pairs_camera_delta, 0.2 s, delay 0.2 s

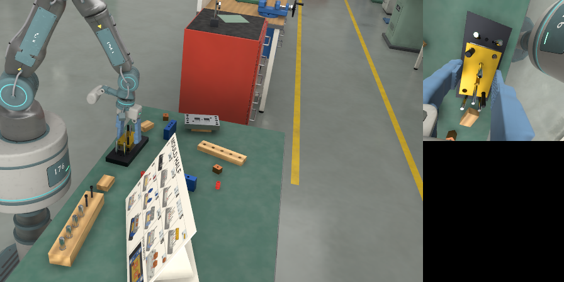R -351 -22 1577, -23 81 55, -94 -34 11, 57. Base. Camera 924, 11 -84 -53

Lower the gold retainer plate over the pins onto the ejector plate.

position x=-1 y=+2 z=+0 rotation rx=-0.1 ry=+0.1 rz=-0.1 grip=-10 | base forward=+0 left=+0 turn_left=+0.0
